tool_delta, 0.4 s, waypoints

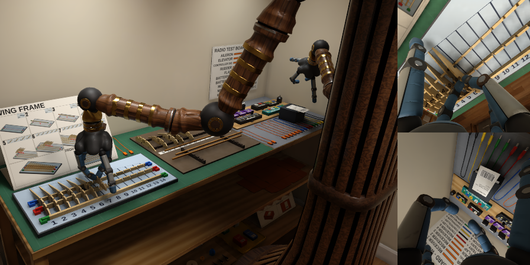R 609 475 1873, -1 76 65, -94 22 -27, 37, tips 0 -29 163, 146 0 157, 0 28 163, -146 0 158. L -333 646 1050, 0 100 0, 73 0 68, 0, tips 0 7 178, 125 0 174, 0 -9 178, -116 0 177. Base. Camera 1483, 2 40 92, 100 -5 0

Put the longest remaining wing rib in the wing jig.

R500500500500500500501i500500500m500500500r500500500 L501502500t500471477i505500497m500542463r500500500 B500500500
